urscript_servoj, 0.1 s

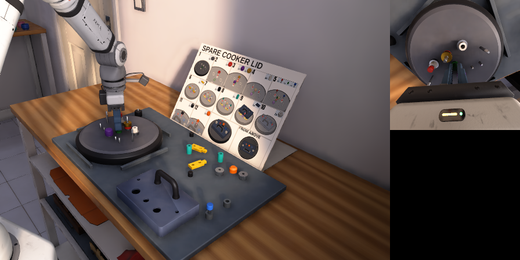R joints -9 32 104 0 43 59, 582 83 76, 0 1 -100, -77 -64 -1, 11. Torso joints 502. Base. Camera -113 -517 557, 79 38 -48, 45 -89 3
servoj([-0.1547, 0.5622, 1.8178, 0.0085, 0.7571, 1.0244])
rq_move(230)
set_torso([0.502])
set_base([0.000, 0.000, 0.0000])

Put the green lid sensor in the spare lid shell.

servoj([-0.1548, 0.5702, 1.8211, 0.0088, 0.7450, 1.0243])
rq_move(255)
set_base([0.000, 0.000, -0.0002])
